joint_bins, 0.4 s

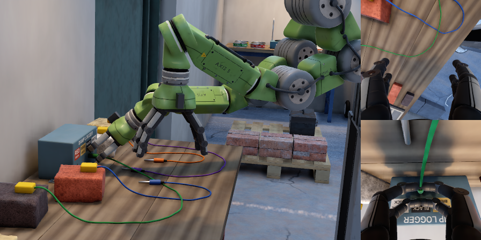R joints -35 11 33 48 132 65 117, 652 82 45, 73 0 -68, -1 100 0, 3, tips 19 -10 128, 18 9 128, -18 7 129, -18 -6 130. L joints 30 -37 92 64 107 164 105, 380 366 168, 3 -1 -100, -88 -47 -2, 126, tips 18 74 147, 18 -74 147, -18 -74 147, -18 74 147. Torso joints 736. Base. Camera 170 1551 516, 15 -96 -23, -98 -17 4

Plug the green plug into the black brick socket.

127 123 131 132 127 130 128 0 128 130 126 128 125 126 128 125 125 128 131 125 128 127 128 128 128 128 128 255 128 128 128 128 128 128 128 128 128 128 128 128 128 128 128 128
